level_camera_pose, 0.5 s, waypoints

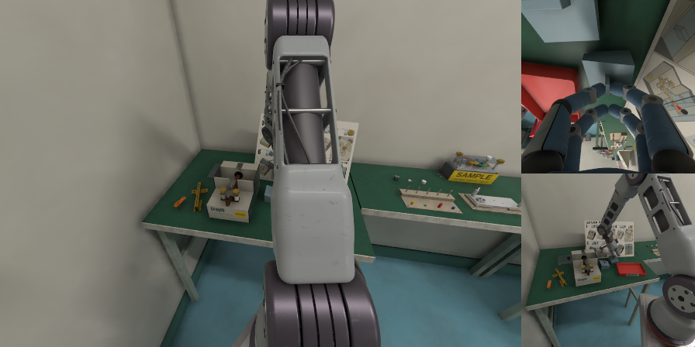R 163 528 635, 44 89 -8, 18 0 98, 5, tips 18 -10 146, 18 10 146, -18 7 145, -18 -7 145. Base. Head -50 37. Camera 1388, 0 60 80, 100 0 0
R541632409544589492518500598005t500500500i500500500m500500500r500500500 B500500500 E500500

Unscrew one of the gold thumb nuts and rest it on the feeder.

R540626409544589492518500598038t500482501i500517501m500520501r500481501
